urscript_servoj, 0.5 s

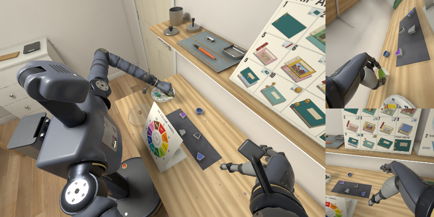R joints 88 55 -37 91 -83 93 -138, 527 -257 525, -8 57 -82, 99 15 0, 96, tips 15 -12 123, 21 106 124, 4 106 125, -13 107 122, -28 104 102. L joints 43 93 -78 111 5 6 50, 465 400 107, 43 0 -90, -67 67 -32, 17, tips 15 -25 124, 15 -70 125, 6 -45 63, -10 -43 56, -22 -42 51. Torso joints 708. Camera 331 -353 915, 5 63 -78, 98 -20 -10
servoj([1.5273, 0.9604, -0.6415, 1.5860, -1.4455, 1.6151, -2.4057]) # right
rq_move(0) # right
set_thumb([0.015, -0.012, 0.123]) # right
set_index([0.021, 0.106, 0.124]) # right
set_middle([0.004, 0.106, 0.125]) # right
set_ring([-0.013, 0.107, 0.122]) # right
set_little([-0.028, 0.104, 0.102]) # right
servoj([0.7463, 1.6234, -1.3642, 1.9298, 0.0862, 0.1071, 0.8728]) # left
rq_move(209) # left
set_thumb([0.015, -0.025, 0.124]) # left
set_index([0.015, -0.070, 0.125]) # left
set_middle([0.006, -0.045, 0.063]) # left
set_ring([-0.010, -0.043, 0.056]) # left
set_little([-0.022, -0.042, 0.051]) # left
set_torso([0.708])

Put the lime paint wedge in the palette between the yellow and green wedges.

servoj([1.4956, 1.6588, -2.0927, 1.9708, 0.4083, -0.0066, 0.5693]) # left
rq_move(250) # left
set_thumb([0.015, -0.037, 0.122]) # left
set_index([0.016, -0.058, 0.122]) # left
set_ring([-0.010, -0.044, 0.055]) # left
